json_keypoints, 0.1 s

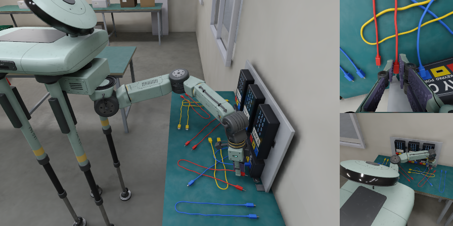R 844 -161 55, 20 -5 -98, 25 97 0, 11. Base. Camera 673 -767 777, -15 79 -59, 99 17 -2
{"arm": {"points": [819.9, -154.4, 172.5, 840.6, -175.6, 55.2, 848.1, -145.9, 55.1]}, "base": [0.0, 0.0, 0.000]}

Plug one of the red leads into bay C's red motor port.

{"arm": {"points": [809.8, -122.9, 205.3, 834.2, -136.8, 88.2, 837.0, -117.0, 88.1]}, "base": [0.1, 0.1, 0.000]}
